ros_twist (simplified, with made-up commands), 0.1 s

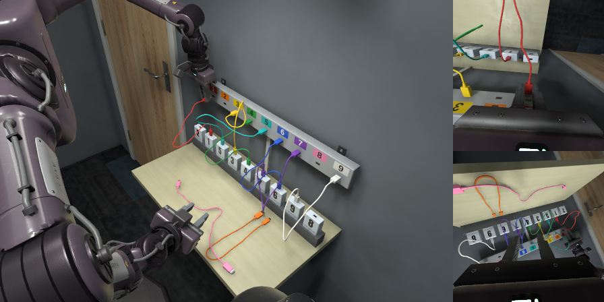R 344 -221 153, 73 56 -39, -49 83 27, 36. L 562 209 215, 15 4 -99, -22 98 0, 15. Base. Camera 174 -732 796, 35 69 -63, 89 -45 0

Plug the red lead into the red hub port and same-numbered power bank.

right_twist: {linear: {x: 0.000, y: 0.000, z: 0.000}, angular: {x: 0.00, y: 0.00, z: 0.00}}
right_gripper: {position: 0.036}
left_twist: {linear: {x: 0.000, y: 0.000, z: 0.000}, angular: {x: 0.00, y: 0.00, z: 0.00}}
left_gripper: {position: 0.000}
cmd_vel: {linear: {x: 0.000, y: 0.000}, angular: {z: 0.00}}
